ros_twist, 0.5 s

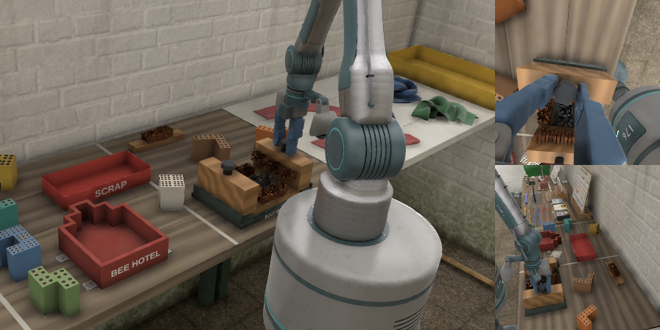R 381 -180 123, -2 1 -100, -100 10 2, 34. Base. Camera -559 900 843, 62 -62 -48, -66 -75 11

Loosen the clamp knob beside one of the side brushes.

twist: {linear: {x: -0.002, y: -0.003, z: 0.000}, angular: {x: 0.01, y: 0.00, z: 0.01}}
gripper: {position: 0.046}
cmd_vel: {linear: {x: 0.000, y: 0.000}, angular: {z: -0.002}}
